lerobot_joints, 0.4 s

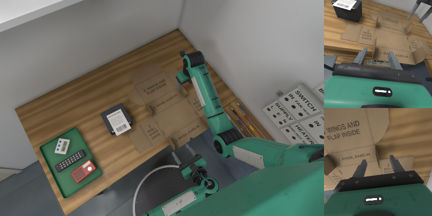R joints 21 -1 4 81 -2 -102 -11, 596 -265 943, 0 0 -100, 13 -99 0, 70. L joints 3 5 -88 94 -58 -91 96, 290 -90 938, 88 6 -48, 10 -99 6, 64. Torso joints 905. Camera 241 116 1839, 29 -22 -93, -42 -90 8
{"right_j1.pos": 20.5, "right_j2.pos": -1.0, "right_j3.pos": 3.6, "right_j4.pos": 81.2, "right_j5.pos": -2.2, "right_j6.pos": -101.7, "right_j7.pos": -10.7, "right_grip.pos": 64, "left_j1.pos": 3.0, "left_j2.pos": 5.4, "left_j3.pos": -88.1, "left_j4.pos": 94.0, "left_j5.pos": -58.5, "left_j6.pos": -91.1, "left_j7.pos": 96.0, "left_grip.pos": 58, "t1.pos": 904.9}

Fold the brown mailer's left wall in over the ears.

{"right_j1.pos": 20.5, "right_j2.pos": -1.1, "right_j3.pos": 3.6, "right_j4.pos": 81.1, "right_j5.pos": -2.1, "right_j6.pos": -101.5, "right_j7.pos": -10.7, "right_grip.pos": 64, "left_j1.pos": 3.0, "left_j2.pos": 1.9, "left_j3.pos": -93.0, "left_j4.pos": 76.4, "left_j5.pos": -73.6, "left_j6.pos": -95.6, "left_j7.pos": 107.8, "left_grip.pos": 67, "t1.pos": 904.8}
